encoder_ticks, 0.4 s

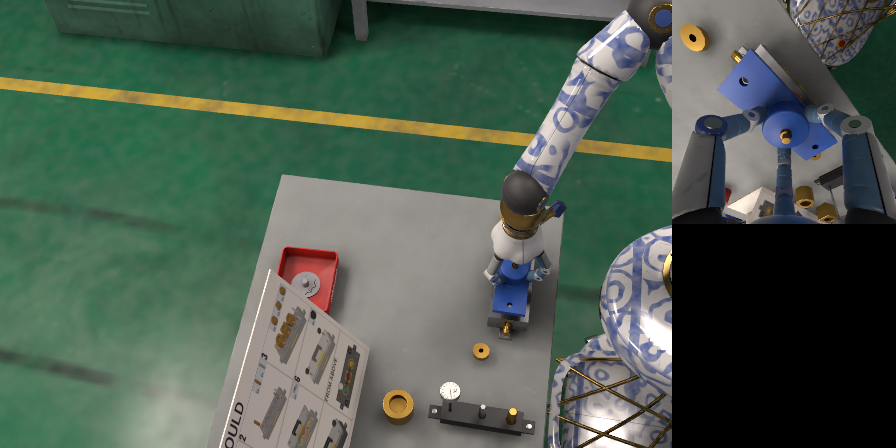R joints 57 47 63 134 -68 45 -49, 381 -18 88, 0 0 -100, -28 96 0, 45, tips 0 -29 146, 28 17 146, -25 15 146. Torso joints 582. Base. Camera 417 793 1558, 17 -50 -85, -98 -19 -9
2699,2579,2767,3578,1276,2555,1486,45,0,-29,146,28,17,146,-25,15,146,582,0,0,2048

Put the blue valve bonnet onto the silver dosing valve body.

2678,2593,2736,3577,1244,2540,1509,30,0,-16,141,11,9,140,-10,6,139,582,0,0,2048
